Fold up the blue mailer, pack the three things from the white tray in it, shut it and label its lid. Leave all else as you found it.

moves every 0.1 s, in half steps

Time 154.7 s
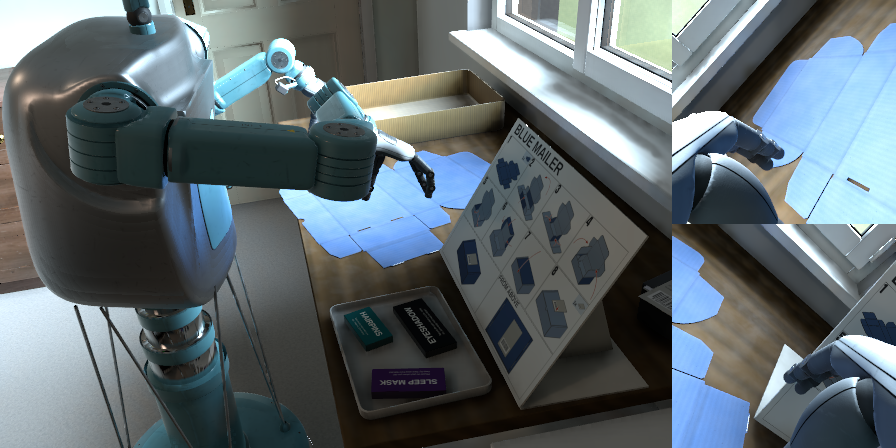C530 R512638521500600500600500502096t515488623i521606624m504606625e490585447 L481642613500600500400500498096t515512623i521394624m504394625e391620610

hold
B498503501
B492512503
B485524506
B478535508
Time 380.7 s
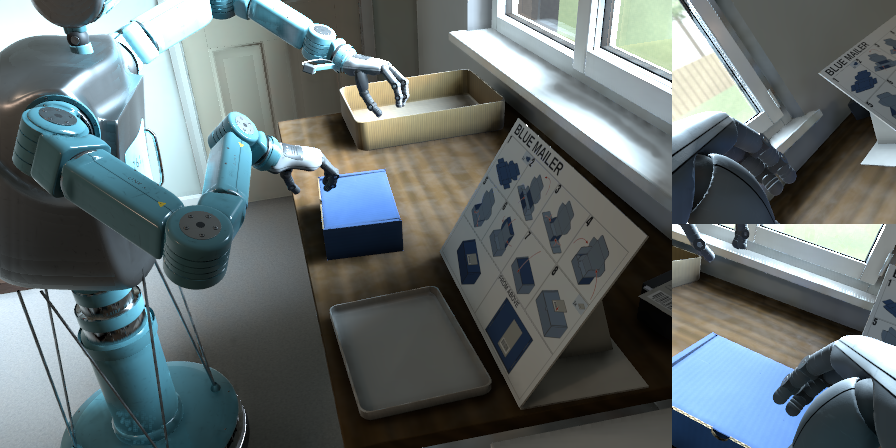C530 R470637534506590543599490508046t515517625i521577625m504578625e437610439 L514616582531588465415542530040t515480624i521426625m504425625e422557641

L521462449499472524500e522404389
L516470467499478516500e510442420
L511480477499484512500e505470450
L509482476497486510500e504482464
L509482472497488510500e504486466
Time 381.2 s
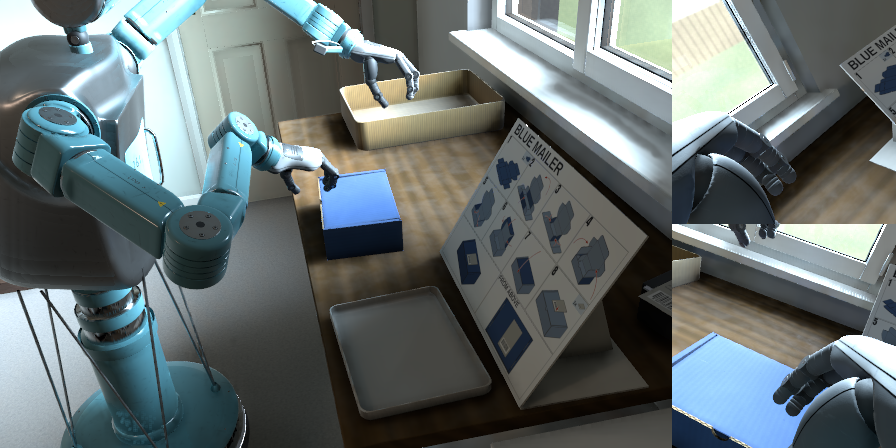C530 R470637534506590543599490508046t515517625i521577625m504578625e437610439 L518609572524592469405529512040t515480624i521426625m504425625e425541621

L512478467497484514500e510498470
L518466453497474522500e520514469
L523458439497468528500e528526457
L525454435496466530500e533532436
L521458441497468528500e530534425
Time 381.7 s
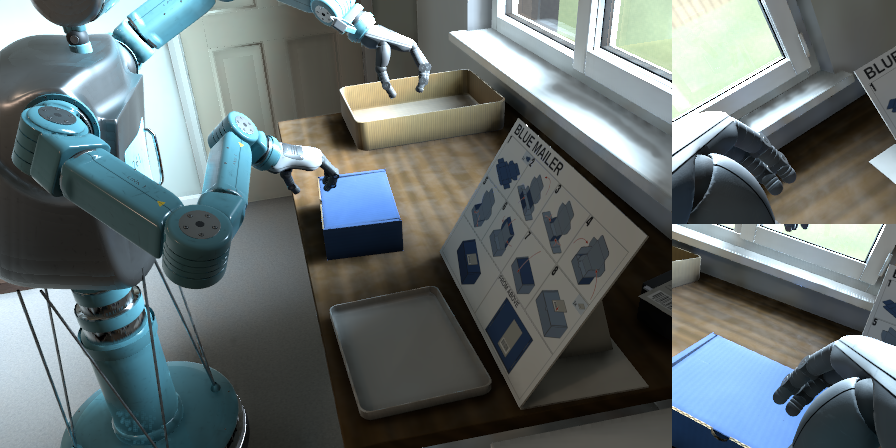C530 R470637534506590543599490508046t515517625i521577625m504578625e437610439 L522601561513595471401511492040t515480624i521426625m504425625e431545609

L514468455497476522500e525534433
L511478473497484512500e516524451
L504490490500492504500e507510476
hold
hold
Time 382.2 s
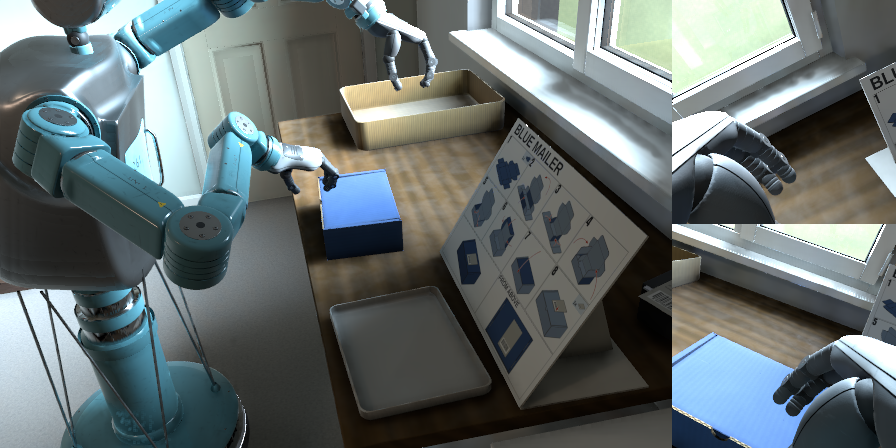C530 R470637534506590543599490508046t515517625i521577625m504578625e437610439 L524595552505596471403497476040t515480624i521426625m504425625e435550599

L502500502500500500500
hold
hold
B501498500
B505492501
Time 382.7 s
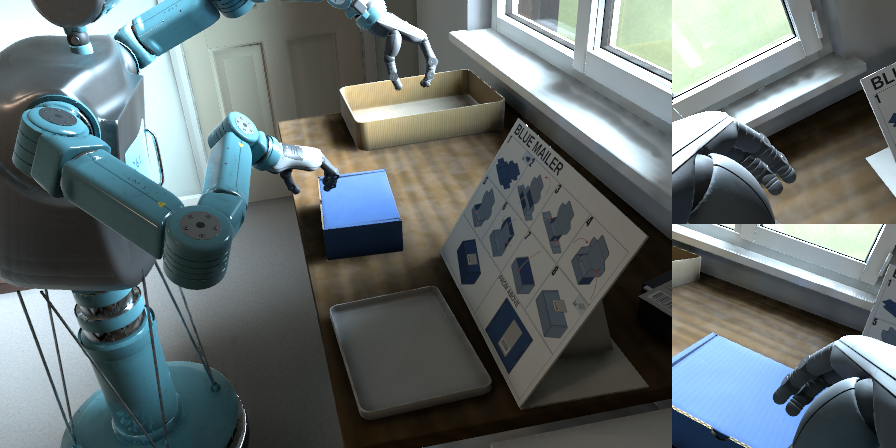C530 R470637534506590543599490508046t515517625i521577625m504578625e437610439 L524595553505595471403497476040t515480624i521426625m504425625e435550598

B510482502
B515472503
B519463505
B523456506
B526450506
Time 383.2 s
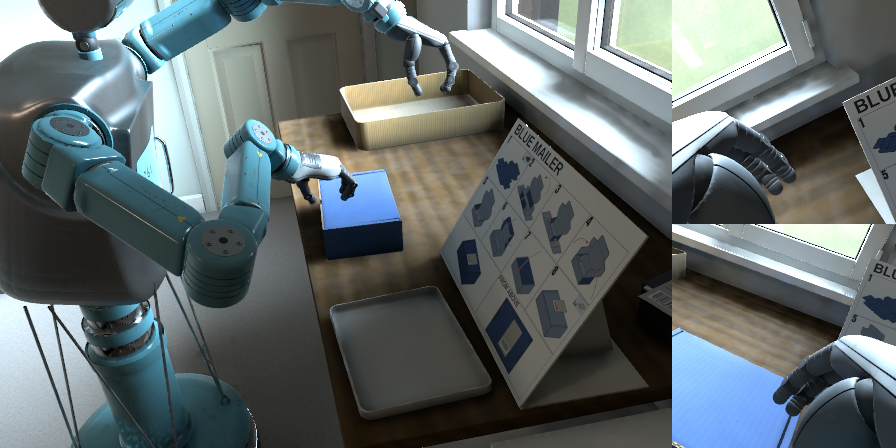C530 R481637521505590543599490509046t515517625i521577625m504578625e449610425 L534595540505595471403497475040t515480624i521426625m504425625e445550584

B529445506
B530442507
B530442507
B530444507
B529446507
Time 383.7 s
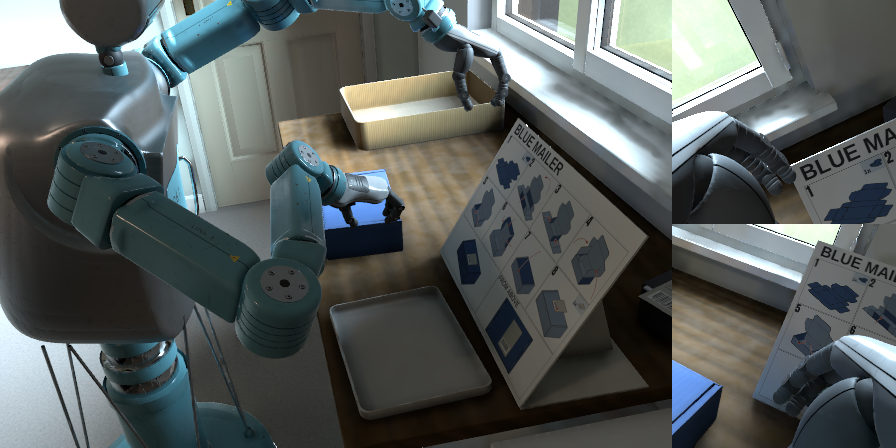C530 R499637497504590543599490512046t515517625i521577625m504578625e471610398 L552595517506596471404497473040t515480624i521426625m504425625e463550558

B526450506
B522457505
B518465504
B514473503
B510482502
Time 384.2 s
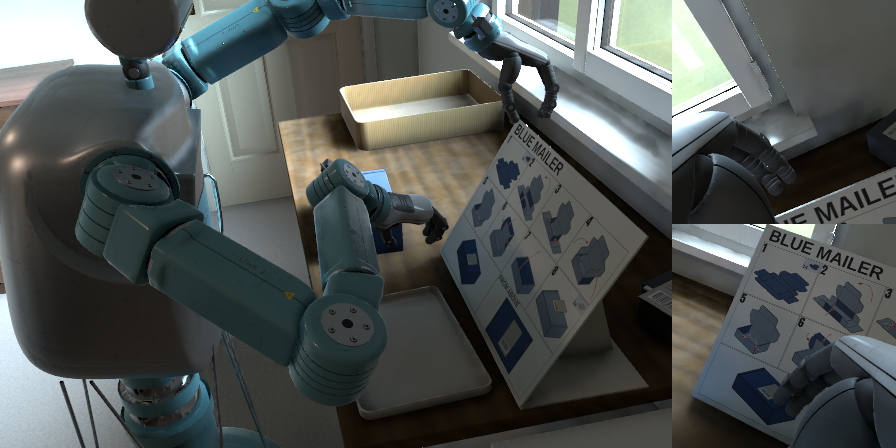C530 R515637476503590543599490514046t515517625i521577625m504578625e488610380 L568595498506596471404497471040t515480624i521426625m504425625e476550539

B505492501
hold
hold
hold
hold
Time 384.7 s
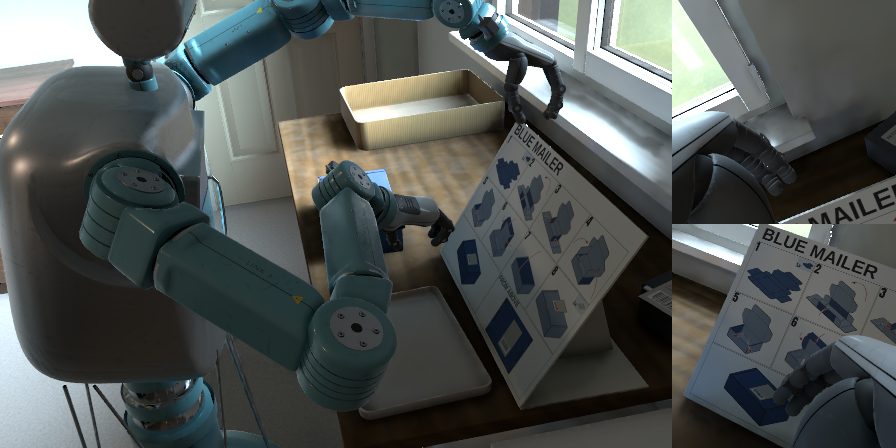C530 R517637475503590543598490514046t515517625i521577625m504578625e489610378 L570595497506595471404497471040t515480624i521426625m504425625e478550537

hold
hold
E499495
E494475
E488451
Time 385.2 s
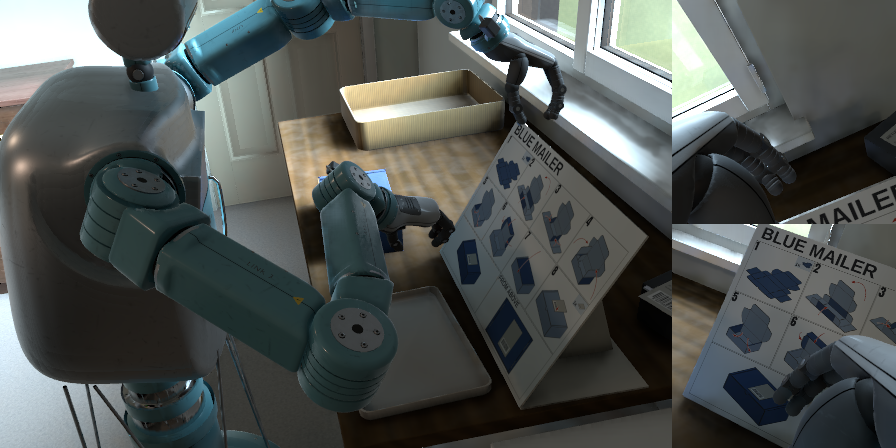C530 R517637475503590543599490514046t515517625i521577625m504578625e489610378 L570595497506596471404497471040t515480624i521426625m504425625e478550537

E485435
E486442
hold
hold
hold
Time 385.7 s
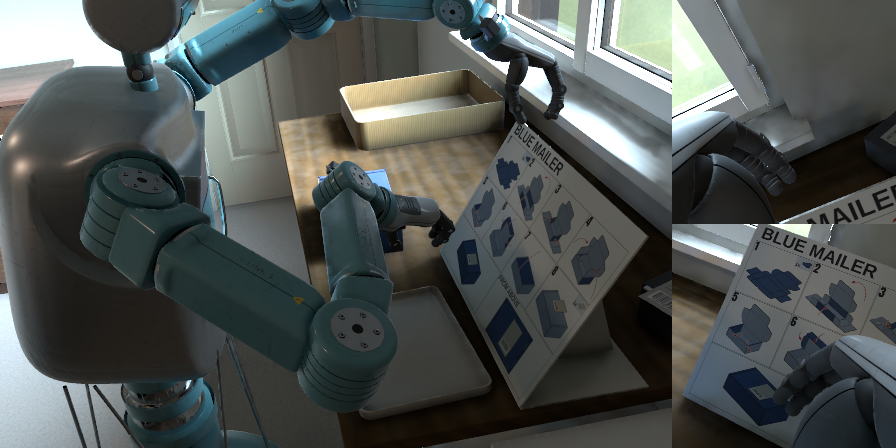C530 R517637475503590543599490514046t515517625i521577625m504578625e489610378 L570595497506596471404497471040t515480624i521426625m504425625e478550537

hold
hold
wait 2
R500506500e496520504 L500506500e506516508
R500520500e485570513 L502522498e519554525
R502538502e477612523 L504542500500500502500e531592535
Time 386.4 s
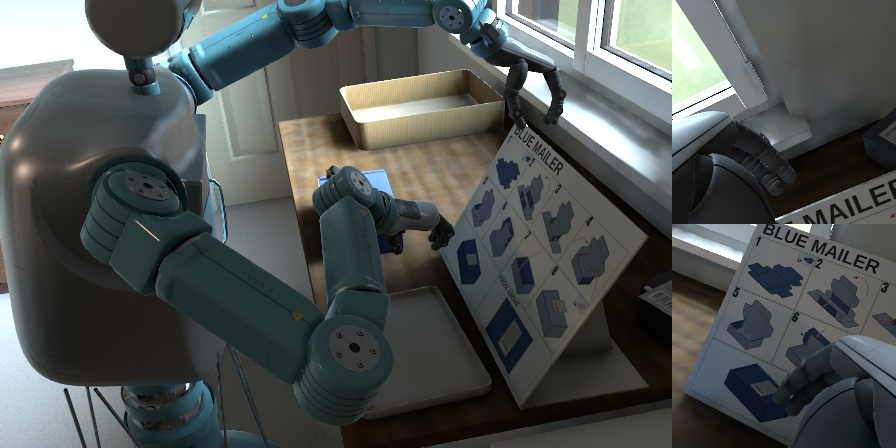C530 R517639475503590543598490514046t515517625i521577625m504578625e488616379 L570597496506596471404497471040t515480624i521426625m504425625e479555539

R504550502500500502500e473628531 L504552502e533608535
R502548500e471622533 L502550502e531610529
R498540500e473612535 L500538500e527606519
R498526500500500498500e476596541 L498522500500500498500e524594507
R498510500e476566537 L498504500e516566497
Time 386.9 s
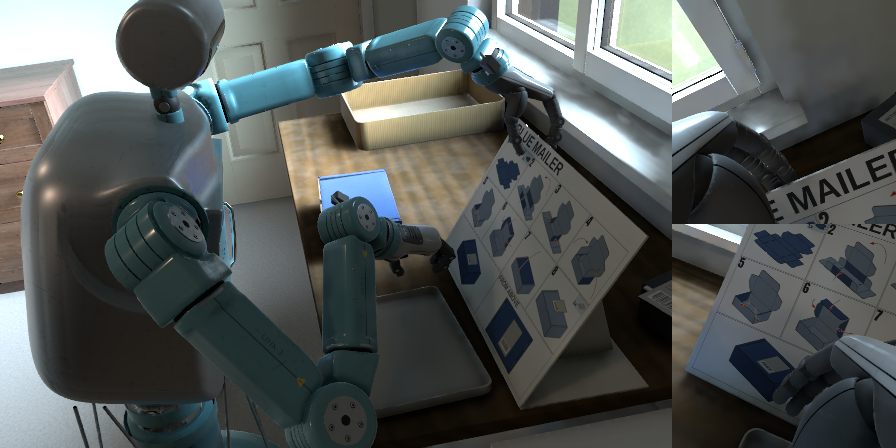C530 R517650475502590543599491514046t515517625i521577625m504578625e481647388 L570609497506596471405497470040t515480624i521426625m504425625e487583546

Re485530521 L498494500e506530494
R498498500
hold
hold
L500504498t500497500i500503500m500504500
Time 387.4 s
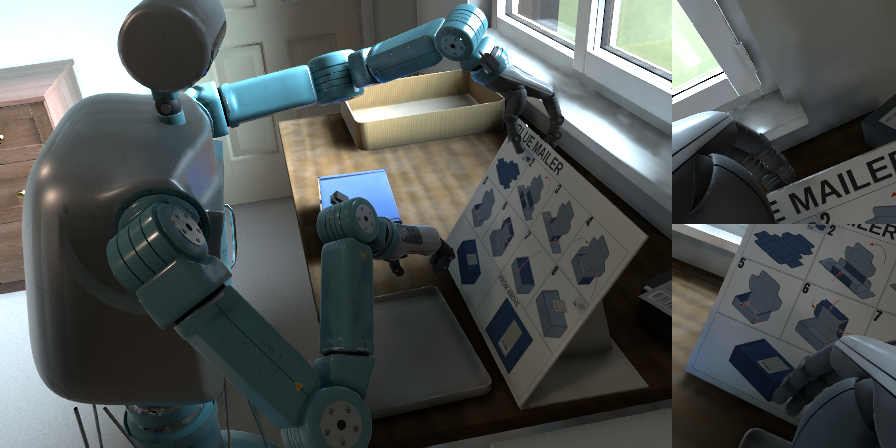C530 R517650475503590543599490514046t515517625i521577625m504578625e479651391 L570608497506596471404497470040t515480624i521426625m504425625e488587545

L500504496t500495500i500505500m500505500
L502508496i500505500m500505500
L504510496500498498500t500496500i500505500m500505500
L504510496t500497500i500505500m500505500
L502508496t500497500i500505500m500505500
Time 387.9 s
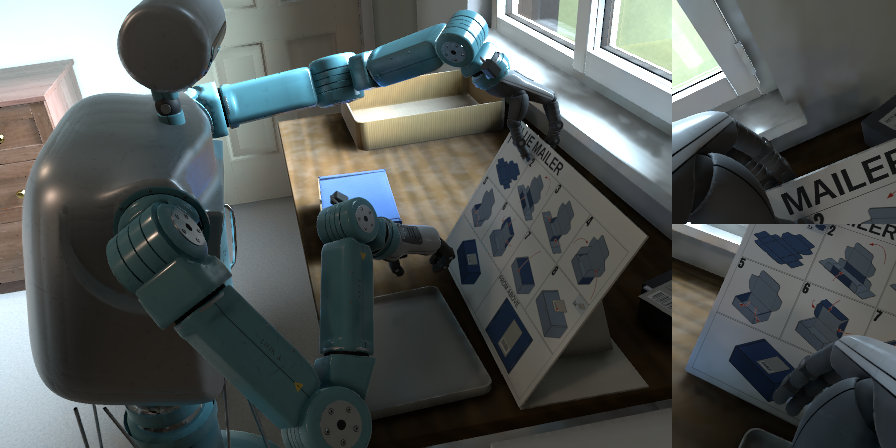C530 R517650475503590543599490514046t515517625i521577625m504578625e479651391 L571610496507596471405498470026t515474624i521434625m504434625e488588544

Lt500497500i500505500m500505500
Lt500496500i500505500m500505500
Li500505500m500505500
Lt500496500i500505500m500505500
Lt500496500i500505500m500506500
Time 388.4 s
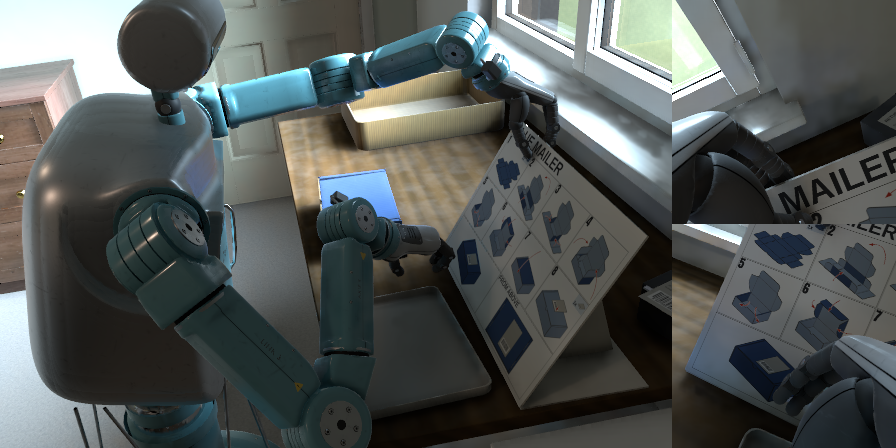C530 R517650475503590543599490514046t515517625i521577625m504578625e479651391 L571610496507596471405498470013t515469624i521441626m504442626e488588544

Lt500496500i500506500m500506500
Lt500498500i500506500m500506500
Lt500501500i500506500m500505500
L500500500t500496499i500502499m500501499
L498500500t500491497i499504497m500500498
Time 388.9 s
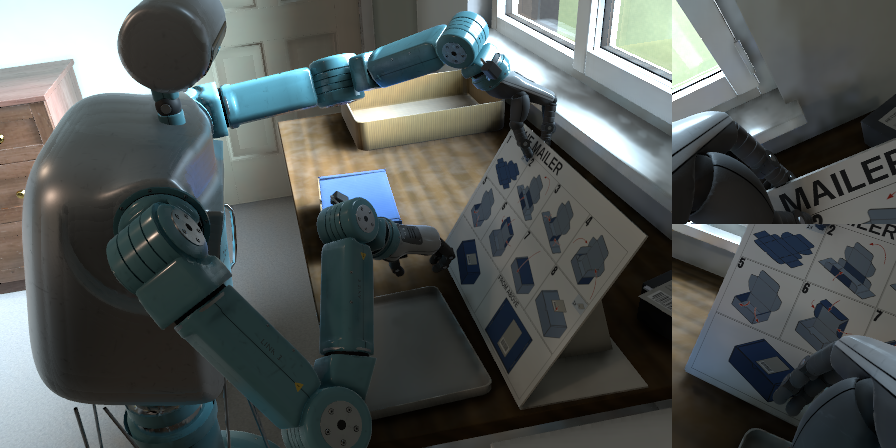C530 R517650475503590543599490514046t515517625i521577625m504578625e479651391 L571610496507595471405498470007t515469625i521446627m504448625e488588544

Lt501489497i499505496
Lt501486497i499508496m500503499
Lm501504499
Lt501489497i500507498m501505499
L500500502t501488496i500509497
L500500504t501487496m500505498
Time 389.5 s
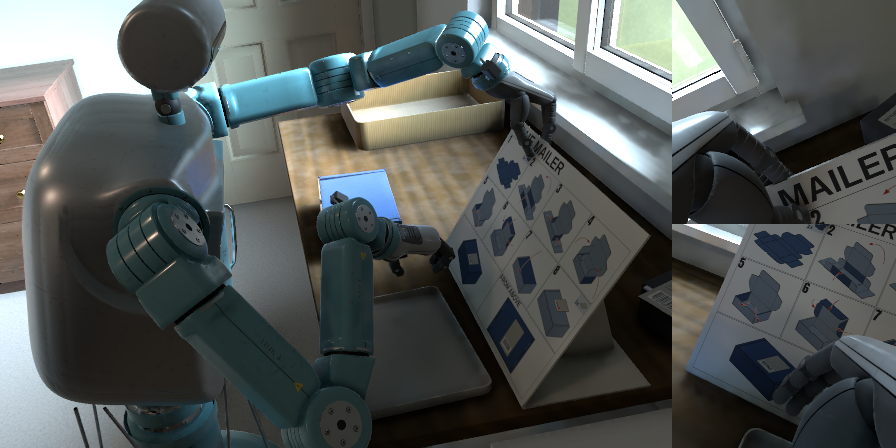C530 R517650475503590543599490514046t515517625i521577625m504578625e479651391 L570610496507595471405498470001t515464624i521448625m505449625e488588544

L500500510t501486495i499510496m500505497
L497500516
L497500516
L499500514
L500500508
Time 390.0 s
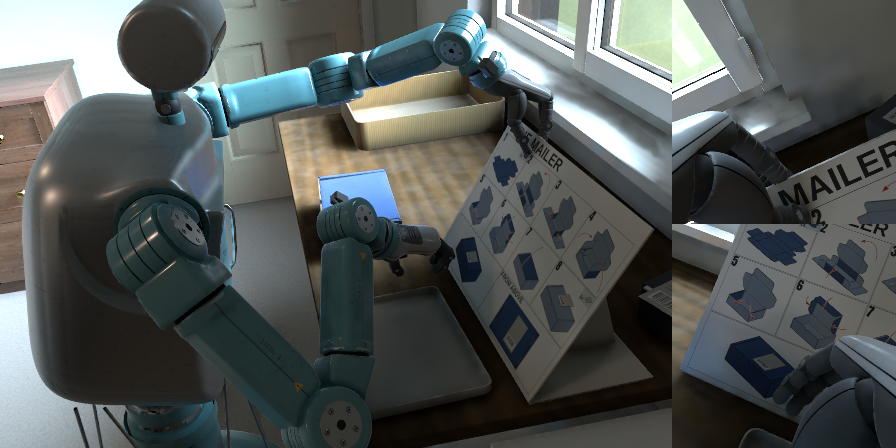C530 R517650475503590543599490514046t515517625i521577625m504578625e479651391 L570610499507595471405497470000t516464624i521449625m504450624e488589547

hold
hold
hold
R505500486498500494500t500506500i500495500m500495500 L500500506t501484494i499510496m500506497
R511498468499500486500 L497500514t501483494
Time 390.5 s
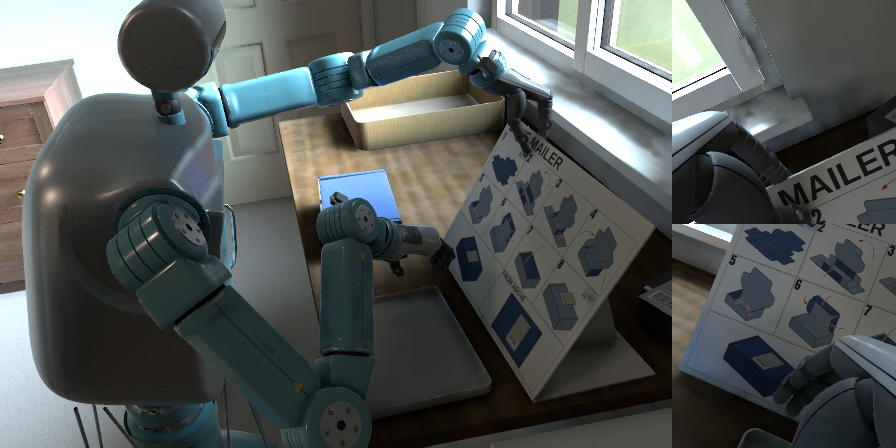C530 R517650474504590543598489514044t515518625i521576625m504576625e479650390 L570610500507595471405497470000t516464624i521449625m504450624e488589548

R518498451499498480500i500495500m500495500 L497500526
R523498439497498476500t500504500i500495500m500495500 L495500536i500511496
R527498433495498474500t500505499i500497500m500499500 L494500546
R525498431497498472500t500502500i500499500m500498500 L494500552500502500500
R527498431497498472500i500499500 L494502554
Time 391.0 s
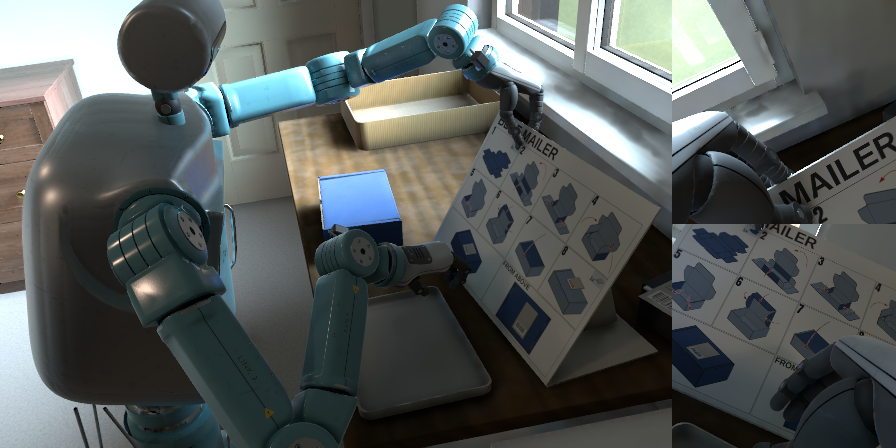C530 R524649458524588541593468516030t516525624i521570625m504571625e469646371 L568610510506595471405497470000t518464624i522449625m504451624e486591556

R527500431497498472500 L492500554
R527500431497498472500e447454430 L492500554
R525500431497498472500e449448434 L494500554502502498500t497482494
R525498433495498472500 L494500554
R527498433495498474500 L494500554
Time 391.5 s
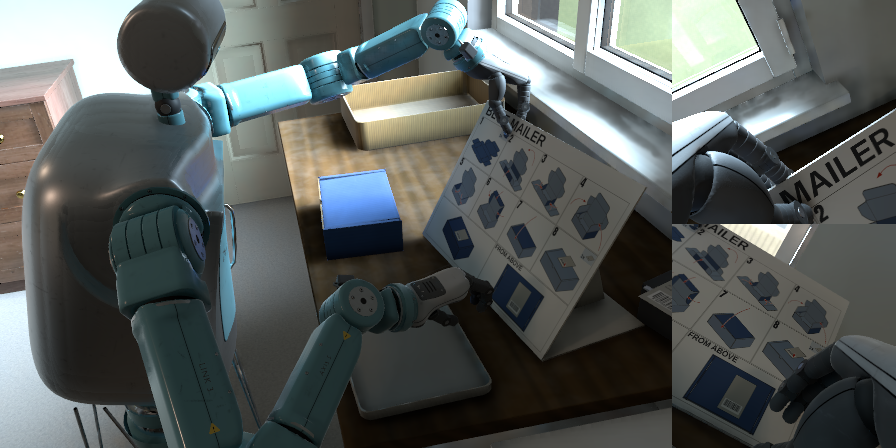C530 R532649439545581538581445520029t516525625i521569625m504569625e455634352 L566610524506595471404497471000t518464624i522449625m504452624e482593565

R527498433497498474500 L492500556
R527500433497498472500 L492500556500502498500e481498535
R527500433497498472500 L494498554
R527500433497498472500 L494498554502502498500t496483493
R527502431497500472500 L494500548
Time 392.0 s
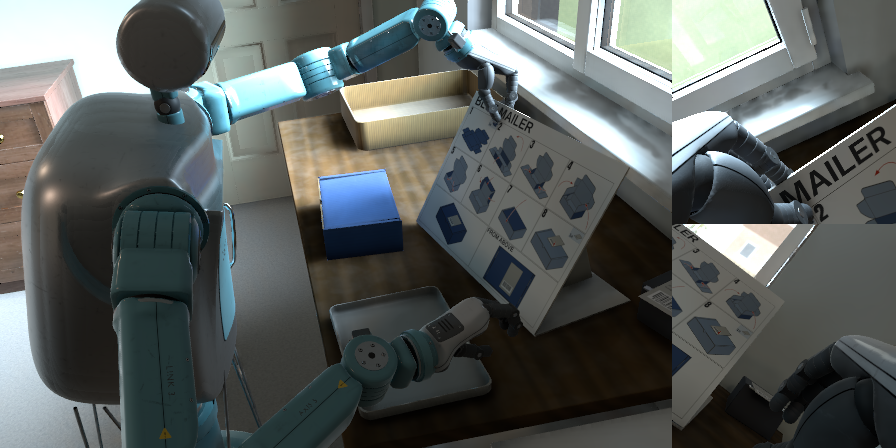C530 R540648421563568538565427523029t516525625i521569625m504569625e442631347 L564610538506595470404497472000t518464624i522449625m504452624e477593574

R525502433497500474500 L494500540
R520502445497500478500 L497500530
R516500461497500484500 L497502518
R509500480498500492500 L500502510
L500500504t495483494
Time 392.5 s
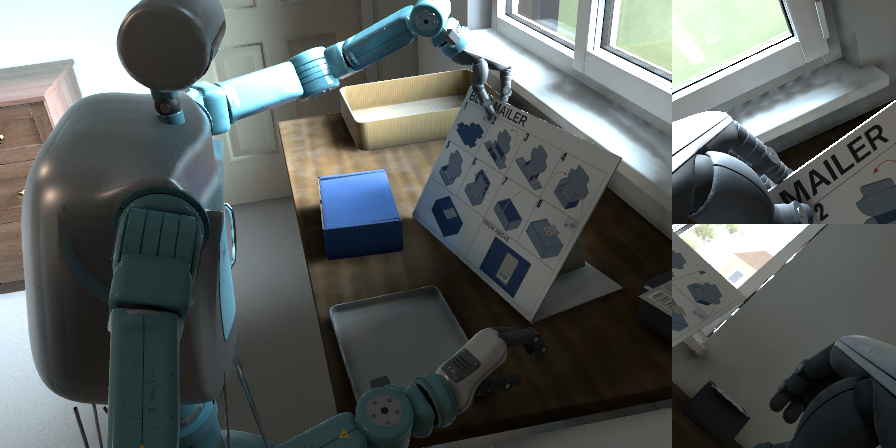C530 R545648409573558536551418526029t516525625i521569625m504569625e434639352 L563610545506595470404497472000t518464624i522449625m504452623e475594577

hold
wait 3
Lt494483493i498510495
R498500502
hold
hold
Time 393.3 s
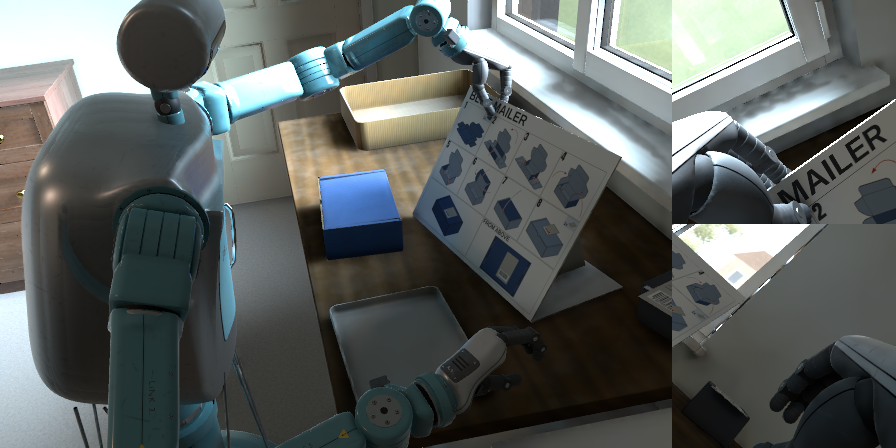C530 R545647409573557536551418525029t516525625i521569625m504569625e433640352 L564610545506595470404497472000t517463624i521448625m504451624e475593577

hold
R520500509t500501500i500499500m500499500
R543502522
R569506535 Lt494485494i499511496m501505497
R586508544
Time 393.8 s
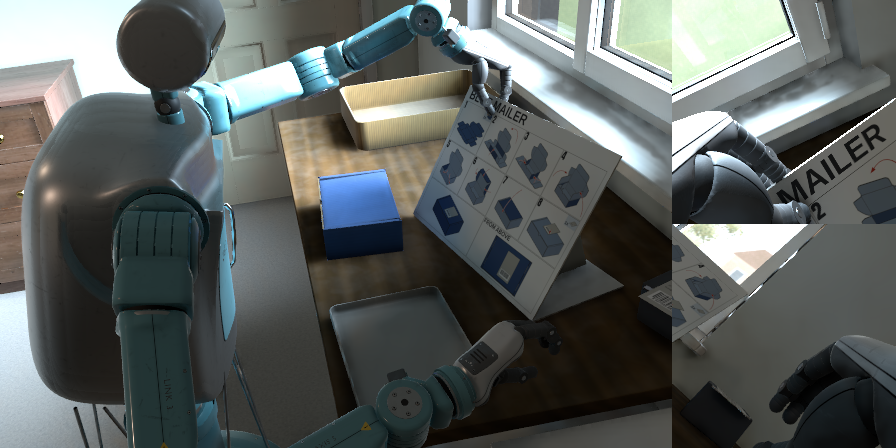C530 R553648413573557536551418525028t516525625i521568625m505568625e443641354 L564610545506595471404498472000t517463624i521448625m504451624e475593577

R594508548
R594506550500498500500
R592506548
R588506544
R576506539
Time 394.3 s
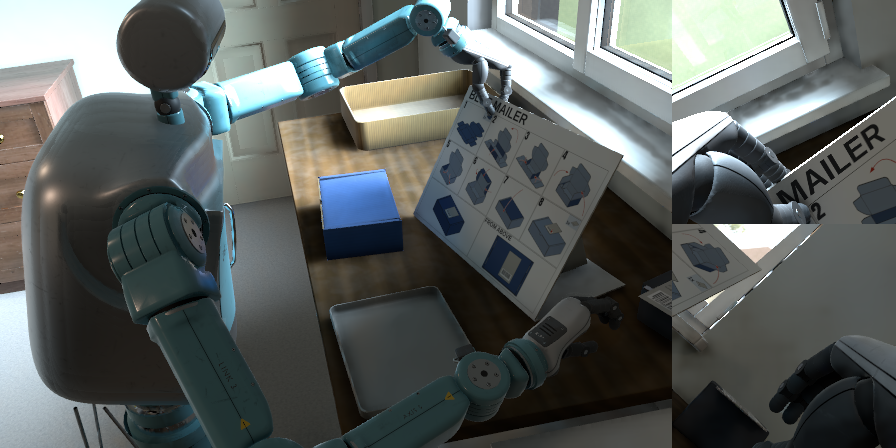C530 R578650425573557537551418526028t516525625i521568625m505568625e468643367 L564610545506595471404498472000t516463624i521448625m505451624e475593577

R567504535
R563504533
R561504531
R549504526
R533502517
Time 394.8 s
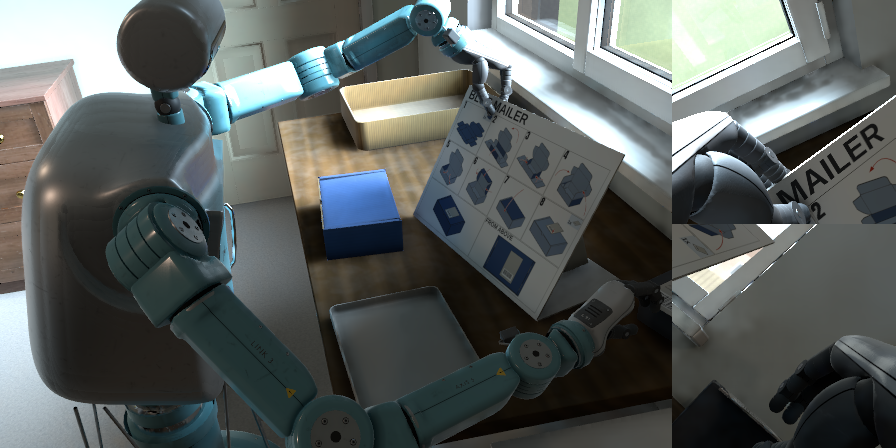C530 R594651434573557537551418526028t516525625i521568625m505568625e482642380 L564610545506595470404497472000t516463624i521448625m505451624e475593577

R518500509
hold
hold
Lt493485494
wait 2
R500502498
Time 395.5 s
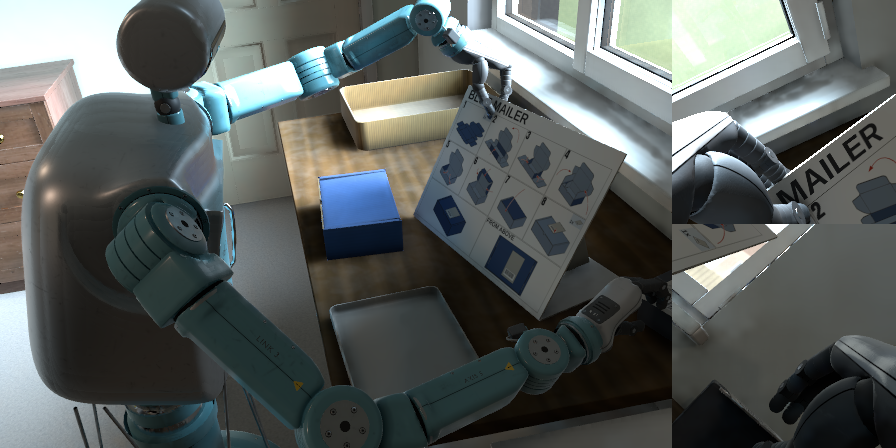C530 R596651435573557537551418526028t516525625i521568625m505568625e484641382 L564609545506595470404498472000t516463624i521448625m505451624e475593577

hold
hold
hold
R506500504t499501500i500499500m500499500
R514500507
R522502511
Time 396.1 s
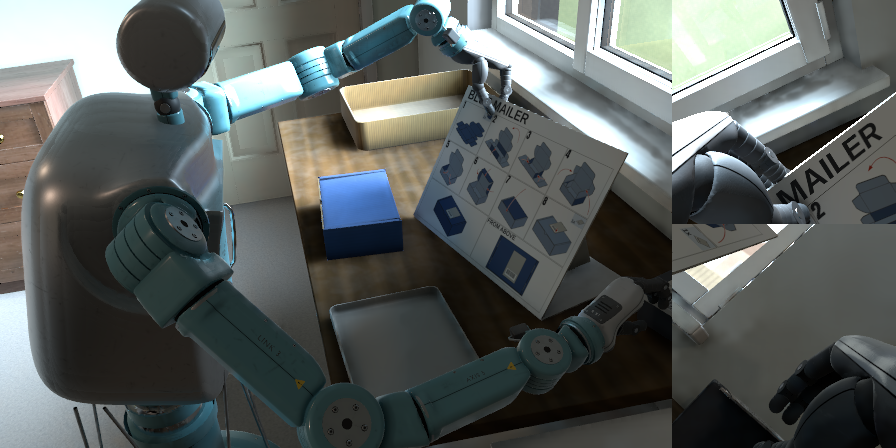C530 R598651436573557537551418526026t515526625i521567625m505568625e485641383 L564609545506595470404498472000t516463624i521448625m505451624e475593577

R527502513
R529502515
R525502513
R520502511
R514500507
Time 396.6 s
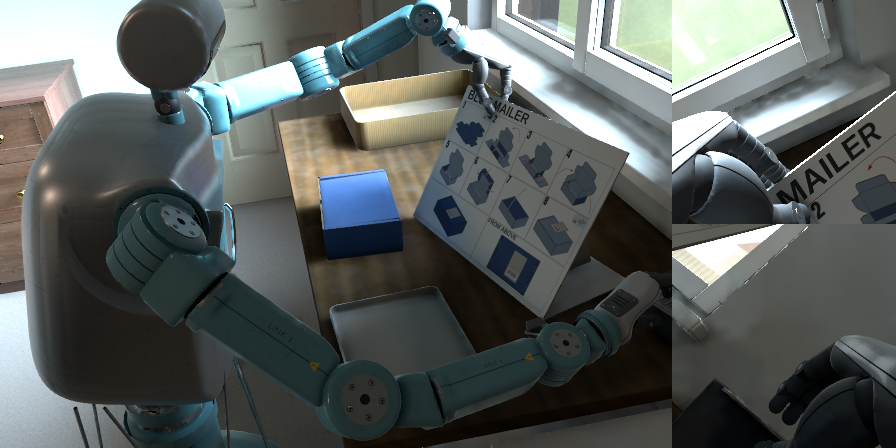C530 R604652439573557537551418526026t515526625i521567625m505567625e490639391 L564609545506595470404498472000t516463624i521448625m505451624e475593577

R508500502
hold
hold
hold
Rt500506500i500496500m500495500
hold
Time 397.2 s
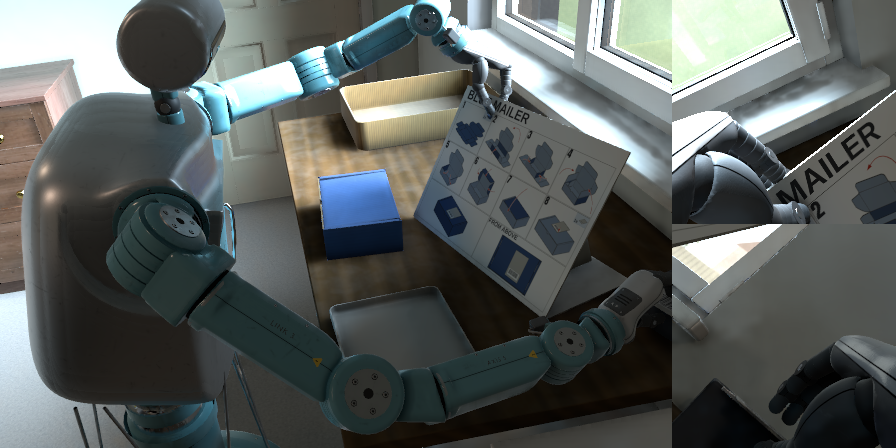C530 R605652439573557537551418526024t515528625i521566625m505566625e491639392 L564609545506595470404498472000t516463624i521448625m505452624e475593577

Rt500506500i500496500m500495500
Rt500506500i500496500m500495500
Rt500505500i500496500m500495500
Rt500506500i500495500m500495500
Rt500506500i500495500m500495500
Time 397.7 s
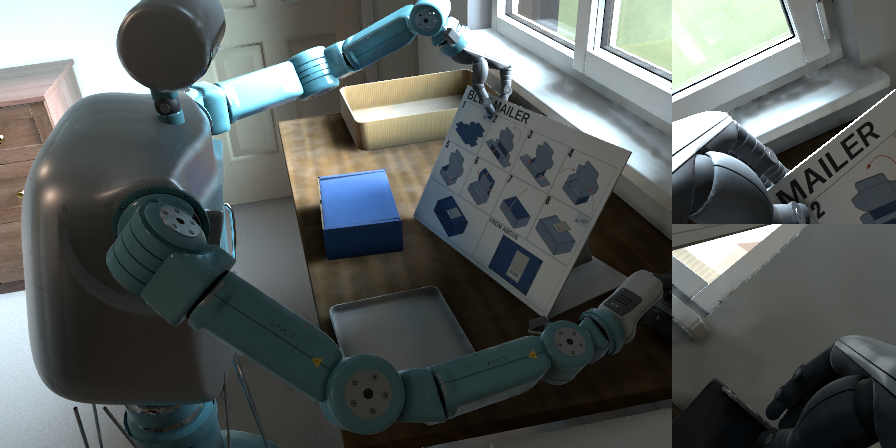C530 R605652439573557537551418526007t515537625i521559625m505558625e491639392 L564609545506595470404497472000t516463623i521447625m505452624e475593577

Rt500506500i500495500m500495500
Rt500505499i500495500m499500500
Rt500506498i500498499m500498499
Rt501512495i499494497m500495497 L500504500
Rt502518493i499489495m500492497
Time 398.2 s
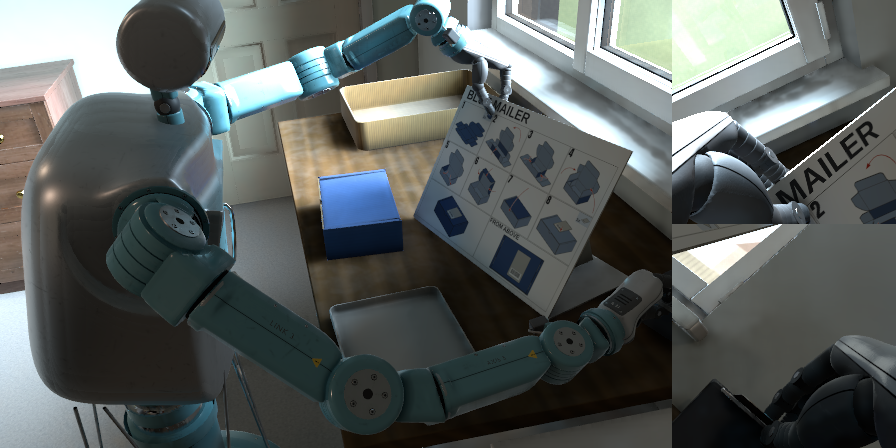C530 R605652439573557537551418526000t515542624i521556625m504557626e491639392 L563609545506595470404498472000t516463623i521447625m505452623e475593577

R500504502t502518493i499487495m500491496
Ri499487495
hold
R500506500
hold
R500504500
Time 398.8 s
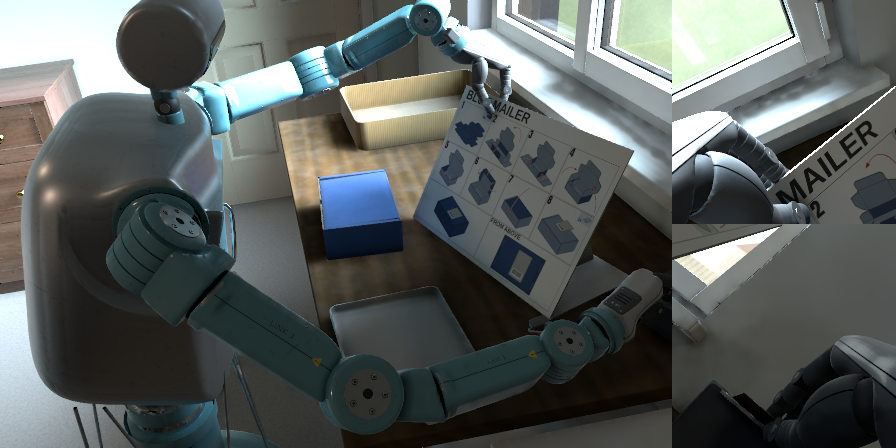C530 R605651439573557537551418526000t515544624i521556625m503556626e491639392 L563609545506595470404497472000t516463623i520447625m505452623e475593577

R498498500
R496488498
R492474496
R484456491
R480440489
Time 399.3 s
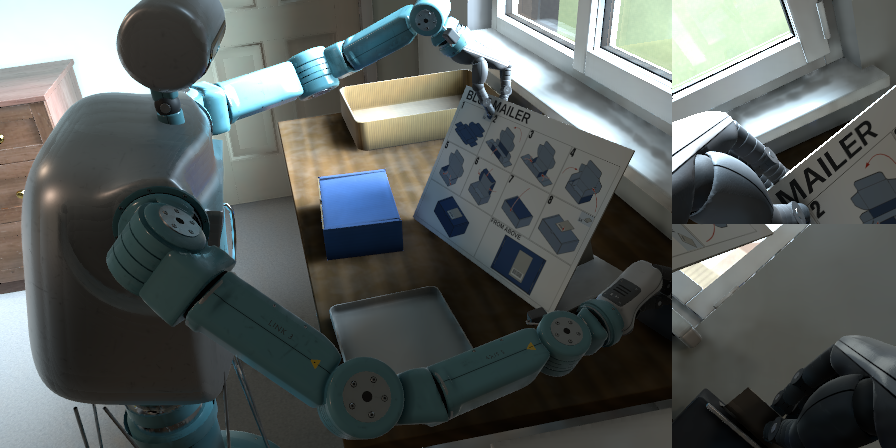C530 R603646438573557537551418526000t515545624i520555625m504555625e490636387 L563609545506595470404497472000t516463623i520447625m505452623e475593577

R476432489
R475428487
R469432483e493448438
R461442478e485452437
R449460472e469466437 Lt493486495i500513495
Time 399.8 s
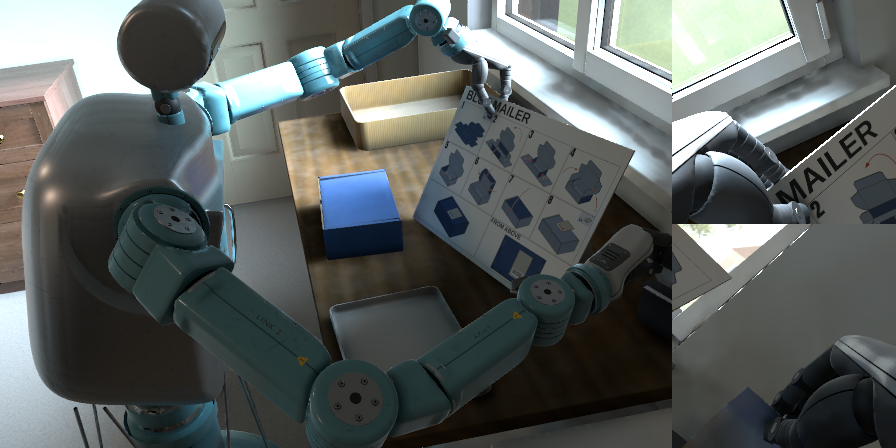C530 R596629434573557537551418526000t515545624i520555625m504555625e488624370 L563610545506595470404497472000t516463623i520447625m505452623e475594577

R434480461e451482434
R422494453e435492433 Li499511495
R418498451e429494437 Li498510496
R418498449e424490441
R418502449e420486445 Li498512495
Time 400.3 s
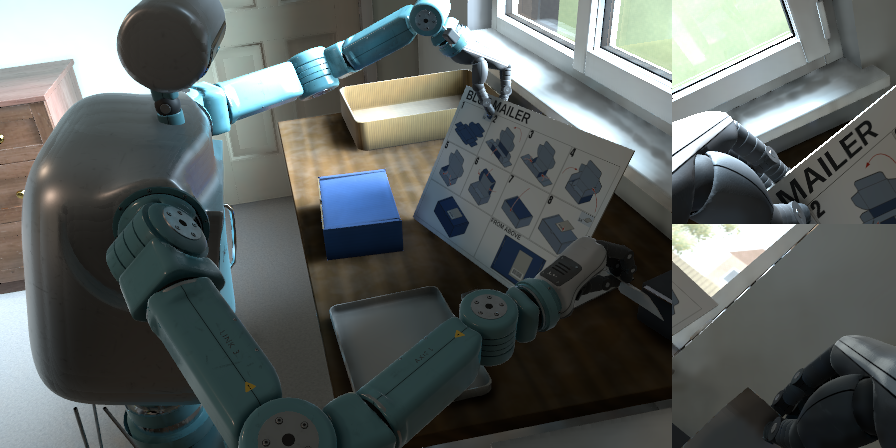C530 R575626422573557537551418526000t515545624i520555625m504555625e471620353 L563610545506595470404497472000t516463624i522447626m505452623e475594577

R424500453t502514494m501492496e422484453
R432500457e430480461
R438500461e433474465
R445502466e441474472
R451500470 Li500513494
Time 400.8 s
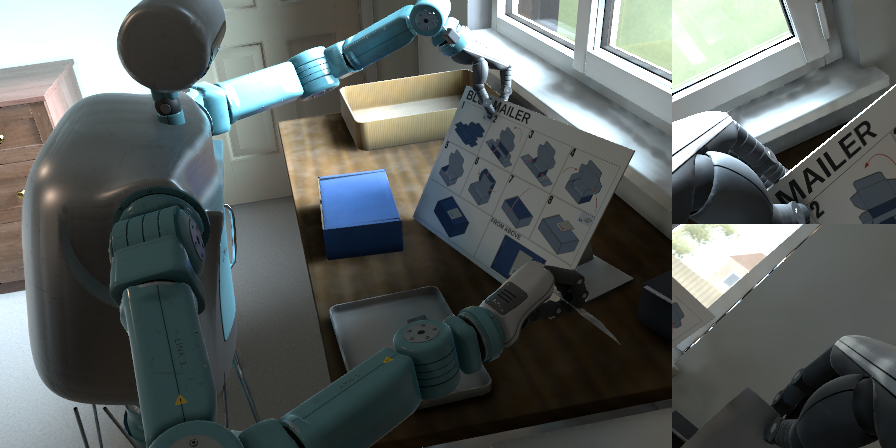C530 R557625411573557537551418526000t515544624i520554625m504554625e453614343 L563610545506595470404497472000t516463624i520447625m505452623e475594577

R455500472
R451500470e436514493
R441502464e416532499
R434502455 Li499512495
R440500459
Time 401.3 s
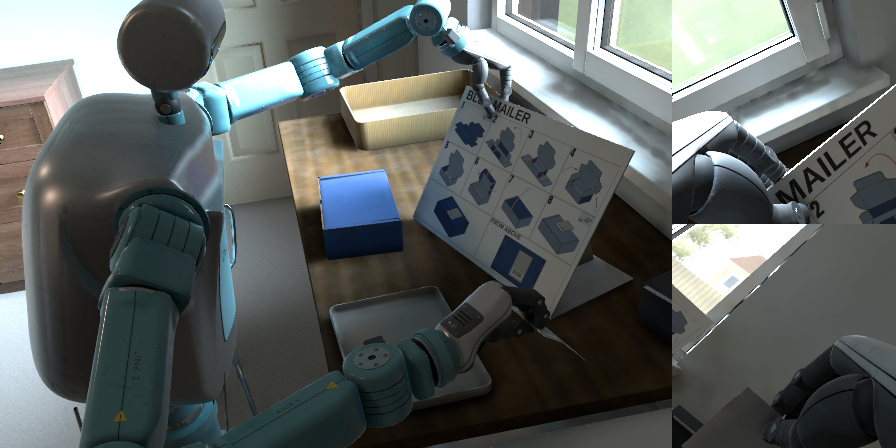C530 R542626403573557537551418526000t515544624i520554625m504554625e434617341 L563610545506595470404497472000t516463624i521447625m505452623e475594577

R453500468
R475500483
R492500494
hold
hold
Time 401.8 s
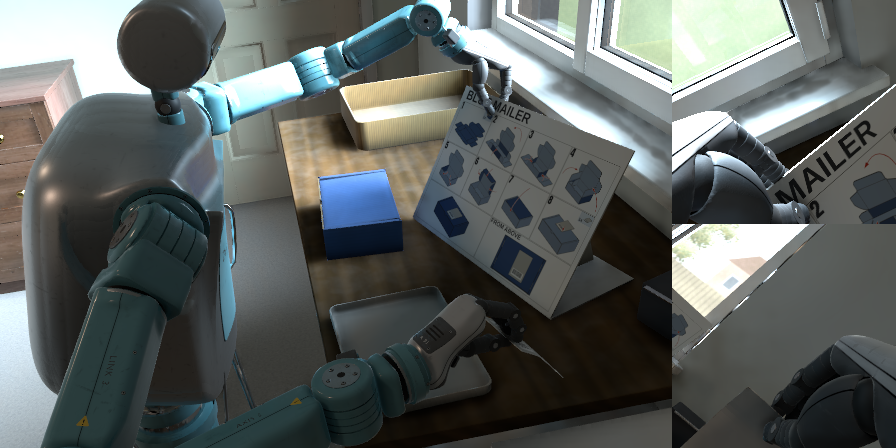C530 R536625398573557537551418526000t515544624i520554625m504554625e425618342 L564610545506595470404497472000t516462624i520447625m505451623e475594577

L500502494500504500500
L503502486500508500500
L507502476502514498500
L509500468502516498500
L507498464500518498500
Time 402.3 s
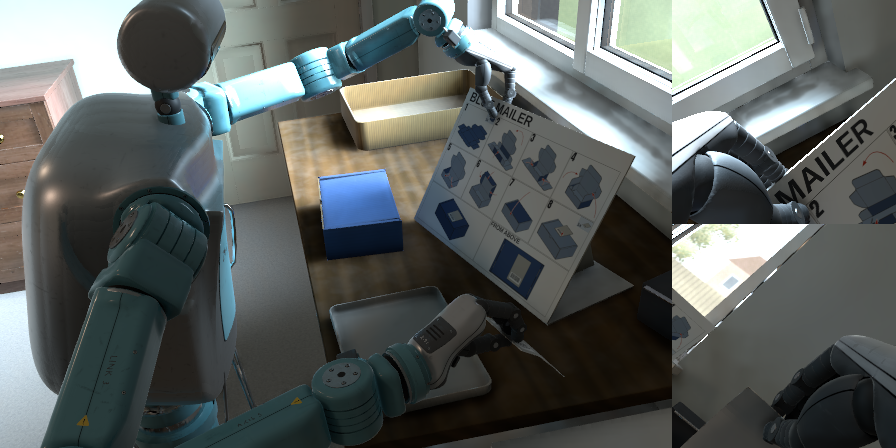C530 R536625398573557537551418526000t515544624i520554625m504554625e425618342 L564610541503595470402497480000t516462624i520447625m505452623e477593574

L507498466500518498500
Rt501514494i500488494 L507500468502518498500
L507500470502516498500
L507498472500514498500
L505500482500510498500
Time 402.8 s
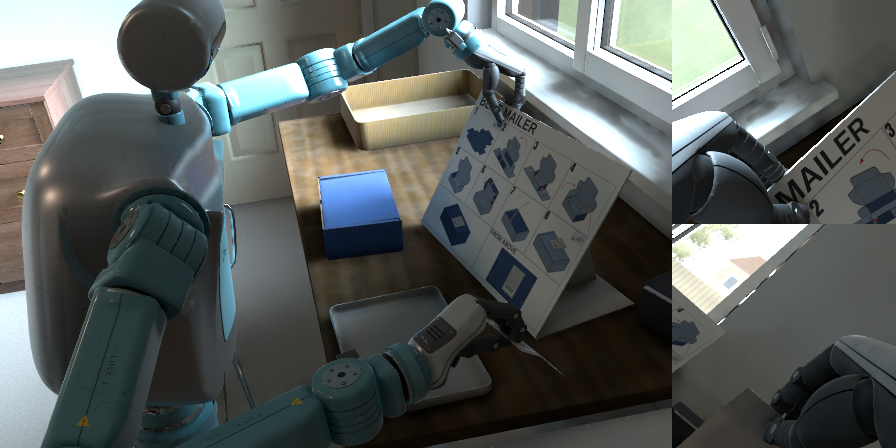C530 R536625398573557537551418526000t515544624i522554624m504554625e425618342 L566609533499595470400497494000t516463624i520447625m505452623e480593569

L502500490
hold
hold
hold
L500500496500504500500
L498500492500508500500
